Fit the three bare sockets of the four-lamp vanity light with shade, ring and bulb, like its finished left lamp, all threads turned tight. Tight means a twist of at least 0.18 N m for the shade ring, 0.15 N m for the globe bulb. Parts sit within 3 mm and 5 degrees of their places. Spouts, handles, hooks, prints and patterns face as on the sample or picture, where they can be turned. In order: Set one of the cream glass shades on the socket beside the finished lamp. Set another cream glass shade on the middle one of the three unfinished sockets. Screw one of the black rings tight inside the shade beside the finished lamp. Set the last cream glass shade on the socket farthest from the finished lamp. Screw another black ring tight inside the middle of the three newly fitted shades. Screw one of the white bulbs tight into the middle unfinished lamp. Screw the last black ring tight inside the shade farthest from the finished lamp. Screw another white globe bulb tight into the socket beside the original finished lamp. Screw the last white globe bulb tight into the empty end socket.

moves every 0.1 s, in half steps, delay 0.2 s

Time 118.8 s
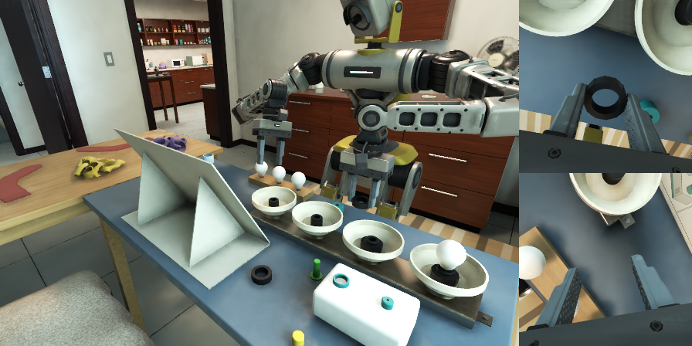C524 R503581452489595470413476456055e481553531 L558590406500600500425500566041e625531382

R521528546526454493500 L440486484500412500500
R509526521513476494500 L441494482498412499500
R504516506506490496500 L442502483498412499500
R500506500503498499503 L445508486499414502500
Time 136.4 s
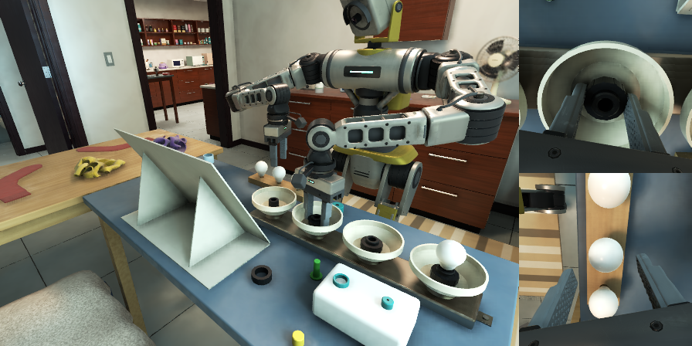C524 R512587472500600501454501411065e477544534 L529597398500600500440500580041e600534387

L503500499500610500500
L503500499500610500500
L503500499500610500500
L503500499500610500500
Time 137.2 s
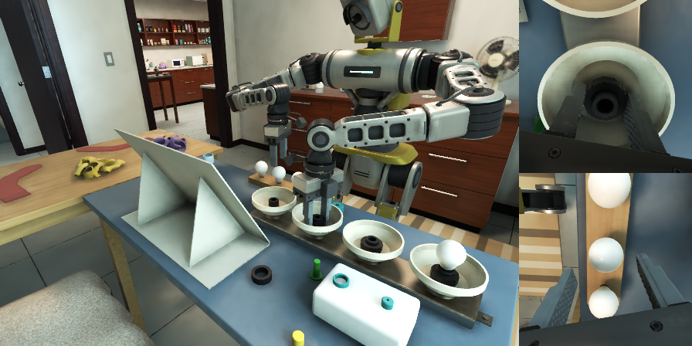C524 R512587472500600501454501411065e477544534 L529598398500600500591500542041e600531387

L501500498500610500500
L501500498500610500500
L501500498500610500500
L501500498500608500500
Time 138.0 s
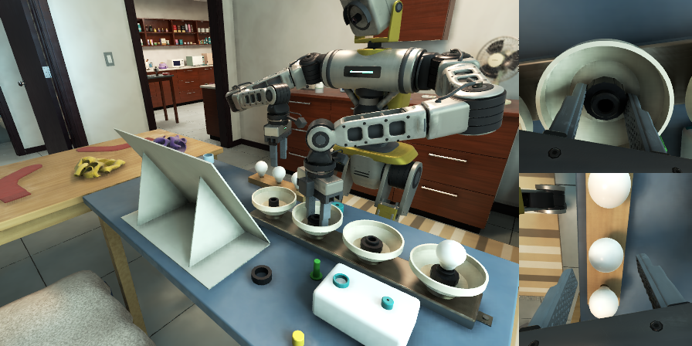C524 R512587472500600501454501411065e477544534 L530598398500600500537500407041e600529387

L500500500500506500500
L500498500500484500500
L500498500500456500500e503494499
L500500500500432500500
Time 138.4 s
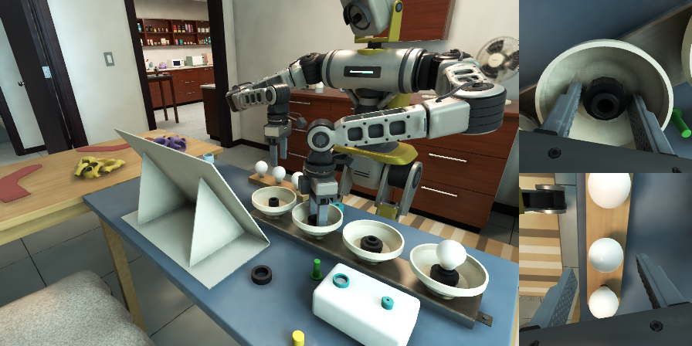C524 R512587472500600501454501411065e477544534 L530598398500600500513500401051e600529387

L500500500500410500500
L500500500500394500500
L500500500500386500500
L500500500500384500500
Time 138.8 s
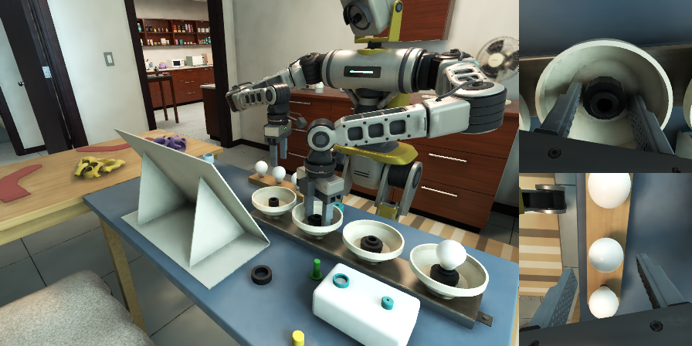C524 R512587472500600501454501411065e477544534 L530598398500600500557500418051e600529387

L500502500500386500500
L500502500500386500500
L500500500500386500500
L500498500500386500500
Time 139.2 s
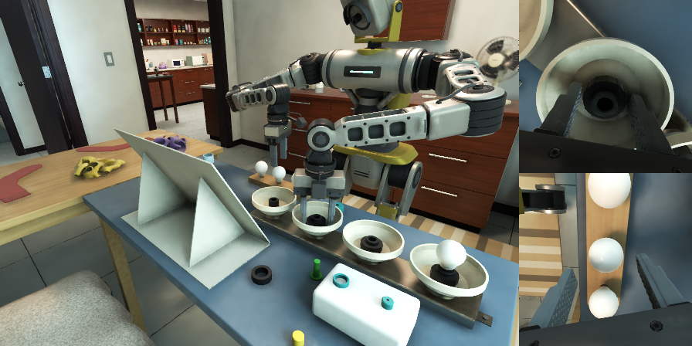C524 R512587472500600501454501411065e477544534 L530598398500600500600500491051e600530387

L500500500500386500500
L500500500500386500500
L500500500500386500500e500500500
L500500500498386499500
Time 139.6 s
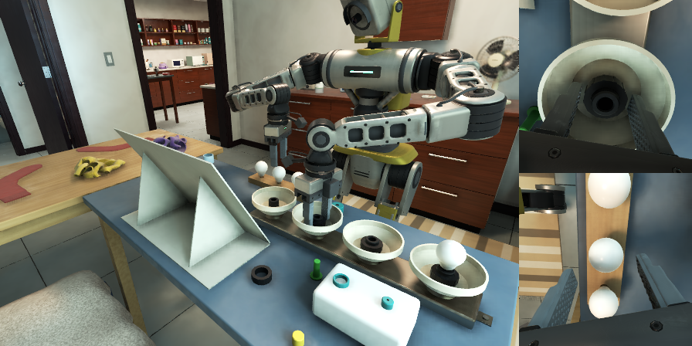C524 R512587472500600501454501411065e477544534 L530598398500600500572500570051e600532387

L500500500498386499500
L499500502500386500500
L500500500500384500500
L500500500500388500500
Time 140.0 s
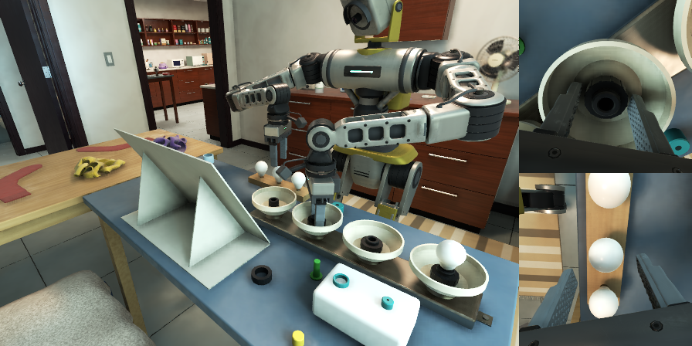C524 R512587472500600501454501411065e477544534 L530598398500600500493500600051e600533387

L500500500500402500500
L500500500500420500487
L500500500500446500500
L501500498500468500500
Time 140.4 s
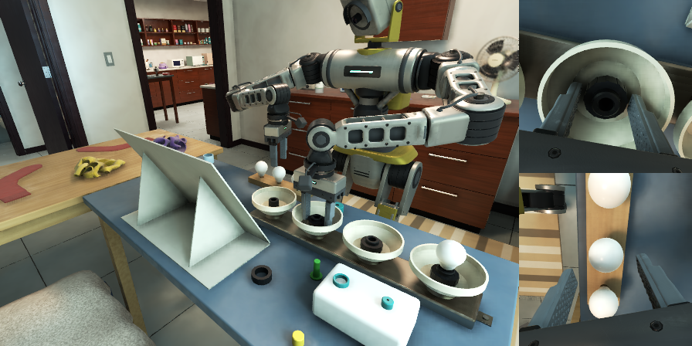C524 R512587472500600501454501411065e477544534 L530598398500600500422500563051e601535387

L501500498500484500500
L501500498500496500494
hold
hold
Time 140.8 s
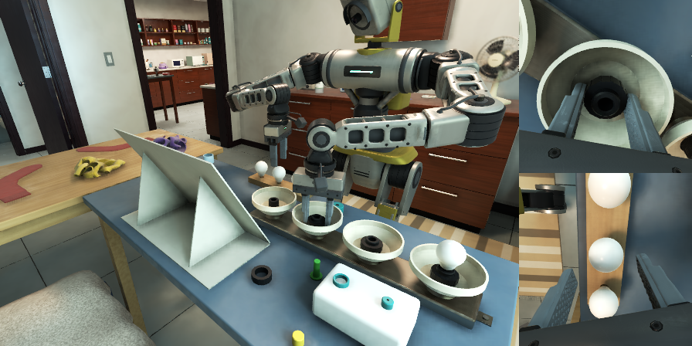C524 R512587472500600501454501411065e477544534 L530598398500600500408500538042e601535388

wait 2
L501500498500532500500
L501502498500568500500
L501502498500590500500
L501502498500600500500
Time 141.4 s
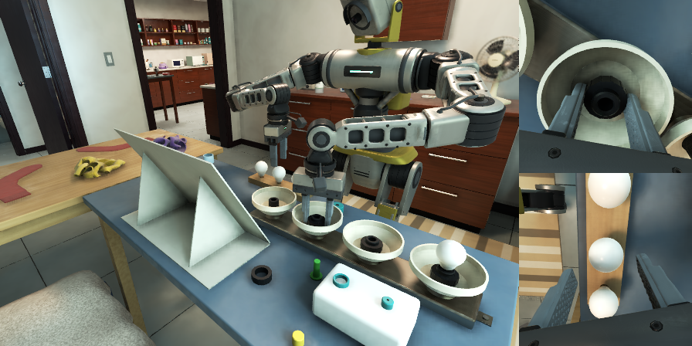C524 R512587472500600501454501411065e477544534 L530598398500600500412500547042e601535388

L501502498500606500500
L500502500500606500500
L500500500500606500500
L500500500500606500500
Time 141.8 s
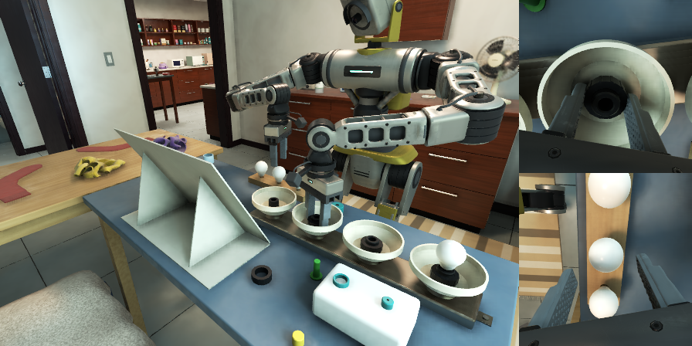C524 R512587472500600501454501411065e477544534 L530598398500600500455500589042e600534387

L500500500500606500500
L500500500500606500500
L500500500500604500500
L500500500500604500500
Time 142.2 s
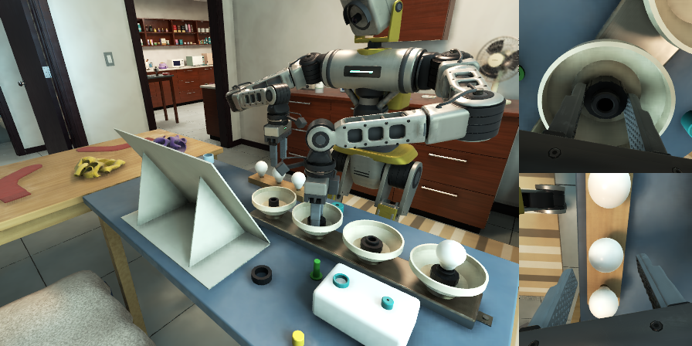C524 R512587472500600501454501411065e477544534 L530598398500600500542500591042e600532387

L502500501500604500500
R500502500500500500497 L502500501502604501500
R500510500 L502500501502606501500
R502520501 L502500501500604500500
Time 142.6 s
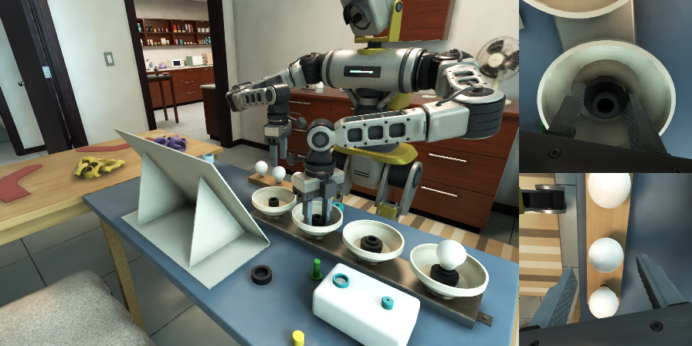C524 R512587472500600501454501411065e477544534 L530598398500600500594500534042e600531387

R500530500 L502500501500594500500
R500534500 L502502501500580500500
R501532498 L501502498500566500500
R502528501 L501500498500554500500
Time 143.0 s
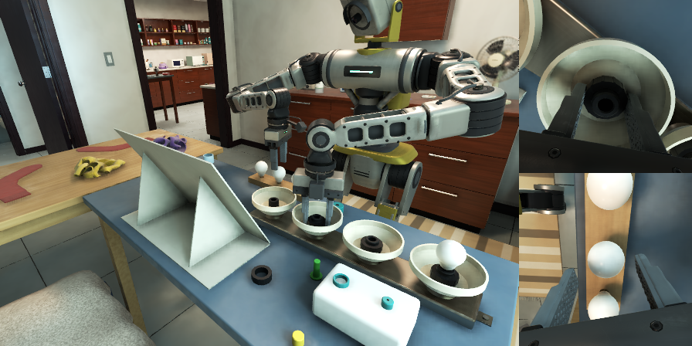C524 R512590472500600501454501411062e478546534 L529598398500600500595500469042e600530387

R500524500500500500497 L502500501500542500500
R500520500500500500497 L502500501500530500500
L504500501500518500500
hold
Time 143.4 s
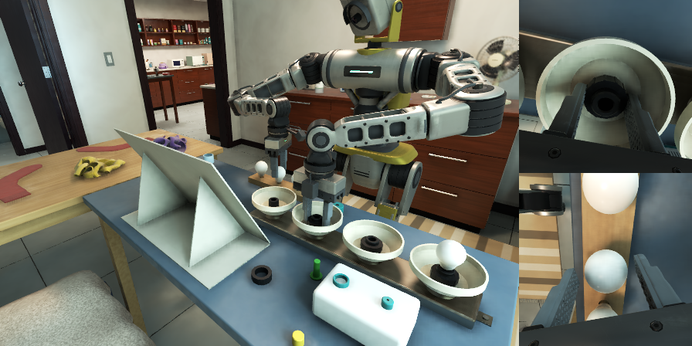C524 R512597472500600501454501411059e479548535 L529598397500600500570500429041e600530387

R500500500
hold
R500500500
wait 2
R500500500500500500481 L502500501501504498510
hold
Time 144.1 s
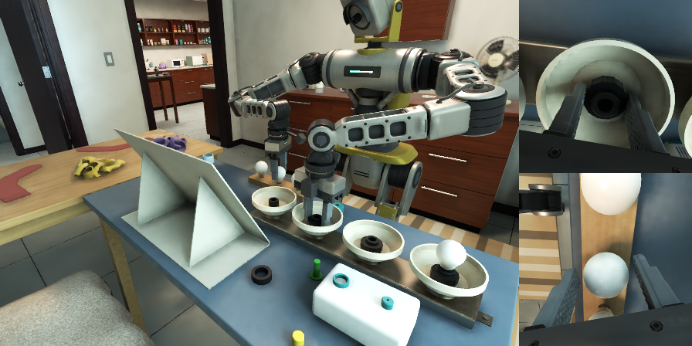C524 R512599472501600501454501411059e479549536 L529598398499600500565500424041e600530387

L500500500500502500500
R500500500
hold
R500500500500500500495
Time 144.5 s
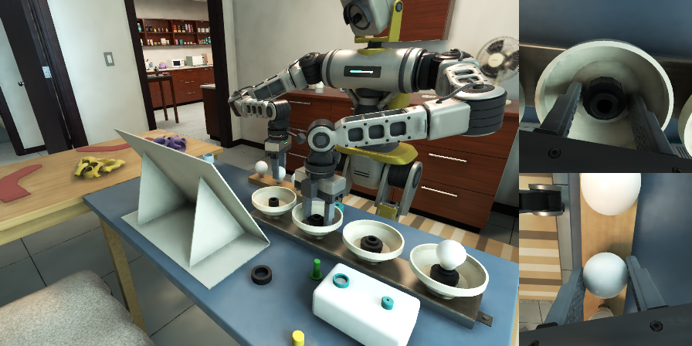C524 R512599472501600501454501411043e479549536 L530598398500600500564500423051e600530387

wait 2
L500484500
L500468500500498500500e501476496
L501456498497492501500
L504452495495480502500
L512454490492452505500
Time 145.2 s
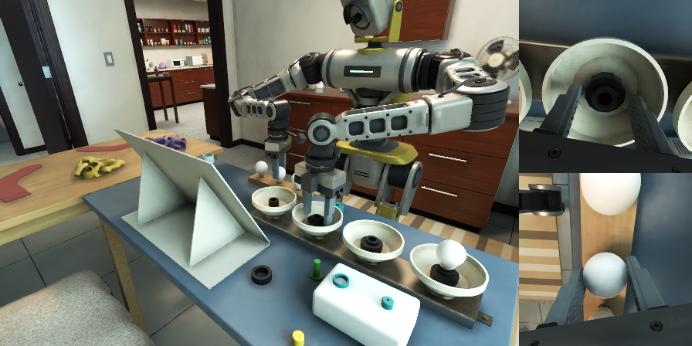C524 R512599472501600501454501411043e479549536 L530594398500600500564500423051e600527386

R500498500 L523458483489428511500
R500486500 L534462478488416515500
R501472498500498500500 L540468474489412519500
R502458490500486500500 L543472471490410522500
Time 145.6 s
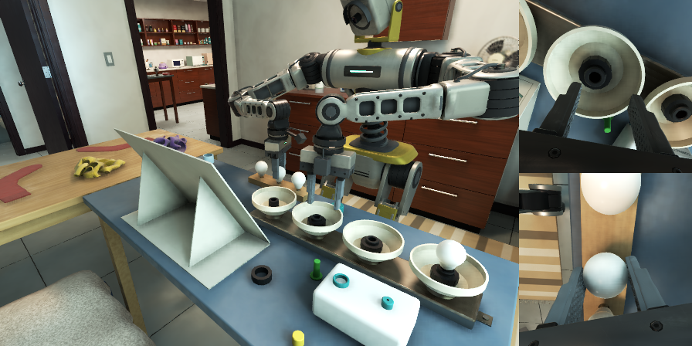C524 R512598472501600501454501411043e479549536 L534583395495600492590501456051e605522384

R505448476500470500500 L545476470493412523500
R508448450500452500500 L547476471495412526500
R514452424500438500500e494464412 L550476470495414530500
R519460411500432500500e501456400 L550478470496414533500
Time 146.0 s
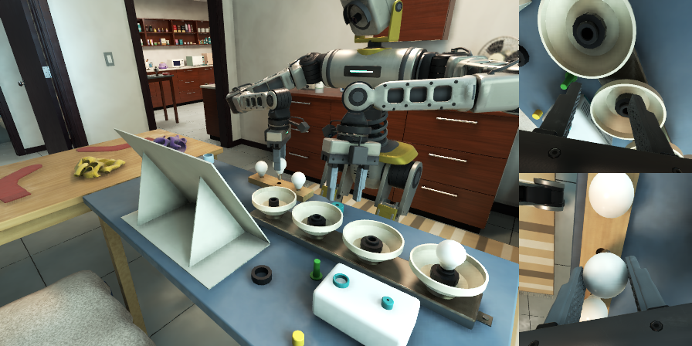C524 R512588468500600500469501405043e478545532 L543577389488597479596516521051e618520381

R522466406498432499500e513466402 L550480470498416533500
R527472405498434499500e520464407 L550478470501416537500
R530474404498436499500e529458406 L550478470502418541500
R530476404498436499500e535462413 L550478470503420544500
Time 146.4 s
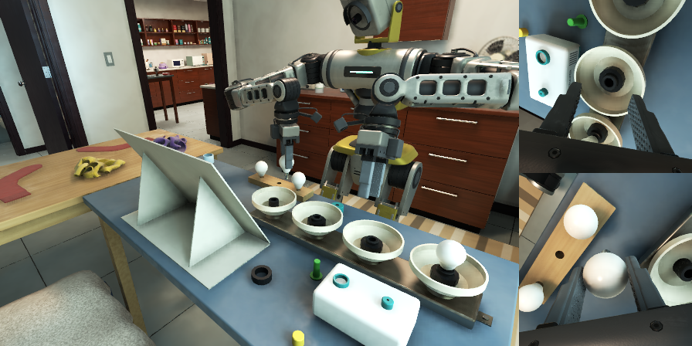C524 R517580448501600501520501402043e479538511 L554572382481592467558538572051e632520381

R528480404498434499500e544474416 L548480469505420544500
R524486402498434499500 L548480469506422547500
R522490401498434499500 L547482471506424551500
R522494401497432501500 L544488474507426554500
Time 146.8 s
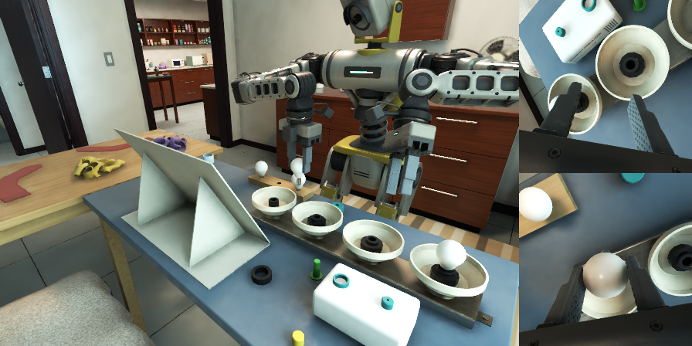C524 R523575427501600501564500423043e487530491 L565567375475586455492544589051e648522384

R522498401497432501500 L541492475509430555500
R518512413498432499500 L534502478511434555500
R513524430498438499500 L526510482510440553500
R507528460497458501500 L515516489507458537500
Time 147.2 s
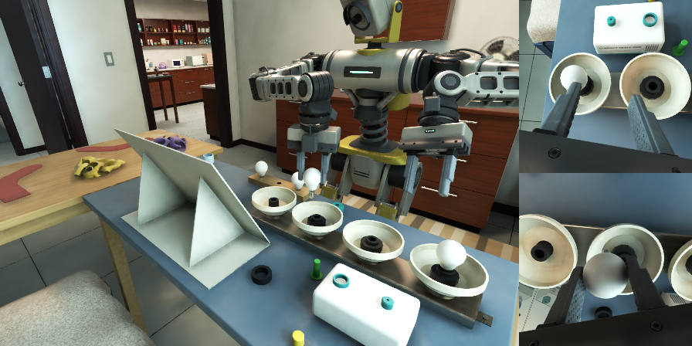C524 R528574405501600501593500464043e502525474 L575565369468577445432522570051e662522390

R502528484497478501500 L506520496505478521500
L502514501504490508500
R498506499
L500500500500500500500
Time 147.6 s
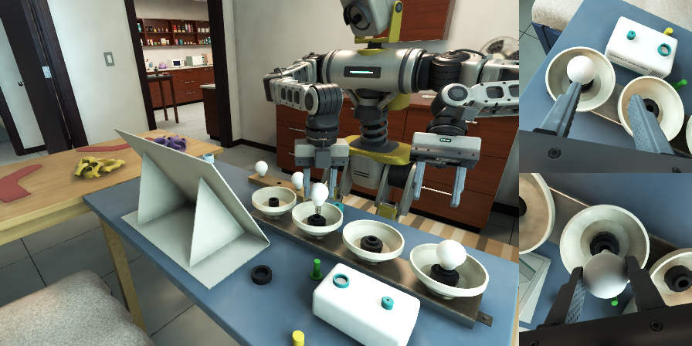C524 R530580398500600500600500491043e512526467 L578569367466572440413500549051e668523393

hold
L500500500
R499504502
R499508504
R499510504
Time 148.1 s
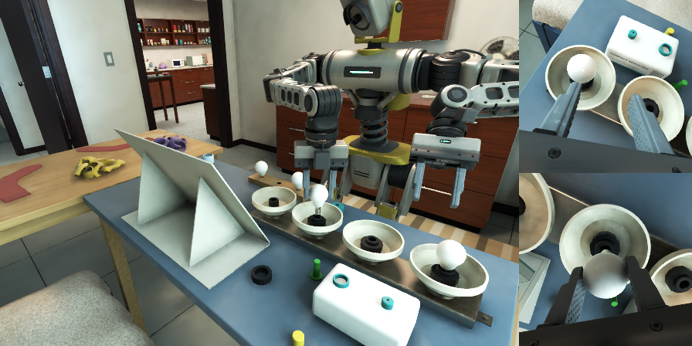C524 R530580398500600500600500491043e512526468 L578569368466572440413500549051e668523393

R499510502
R500512500
R500512500
R500510500
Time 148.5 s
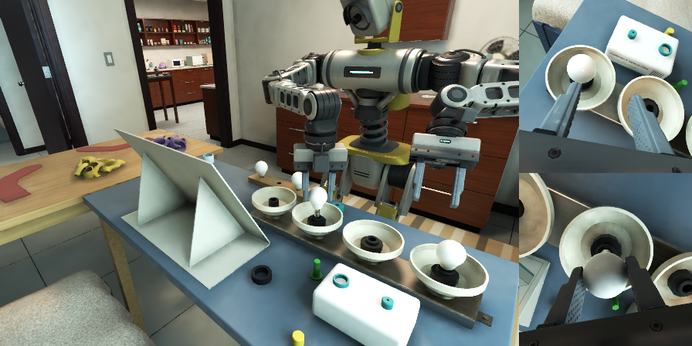C524 R529582398500600500600500491043e511527468 L578569368466572440413500549051e668523393

R500510500
R500510500
R500510500
R500510500
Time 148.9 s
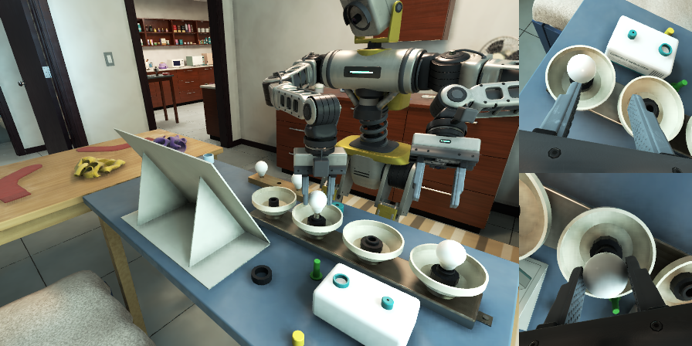C524 R529585398500600500600500491043e512529468 L578569368466572440413500549051e668523393

R497510501
R500500500
hold
hold
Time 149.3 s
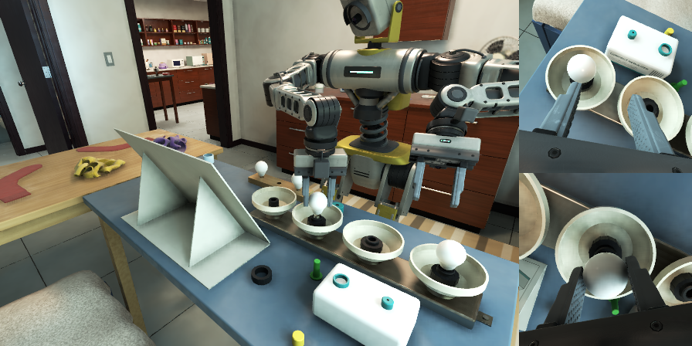C524 R530585398500600500600500491043e512529468 L578568368466572440413500549051e668523393

hold
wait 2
R497500501502536501500
R497502501502576501500
R497502501502598501500
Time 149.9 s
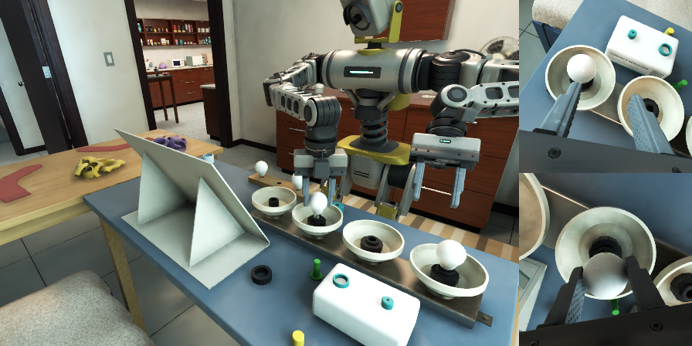C524 R530585398500600500599500488043e512529468 L578569368466572440413500549051e668523393

R497502501502610501500
R497502501502616501500
R497502501501618503500
R497502501501618503500
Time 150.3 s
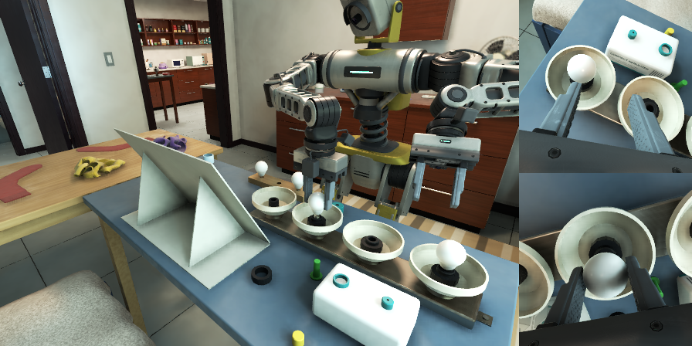C524 R530585398501600501563500422043e512529468 L578569368466572440413500549051e668523393

R497502503502616501500
R497502503504616501500
R497502503504618501500e506514500
R497502503504618501500
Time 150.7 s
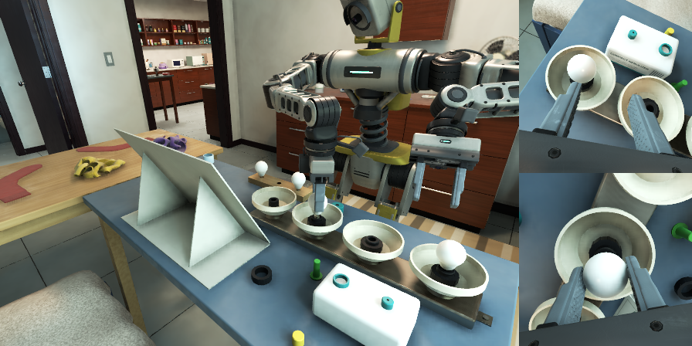C524 R530585398501600500480500402043e512530468 L578569367466572440413500549051e668523393

R497502503503616499500
R499502504503616499500
R499502504503618499500
R499502504503618499500
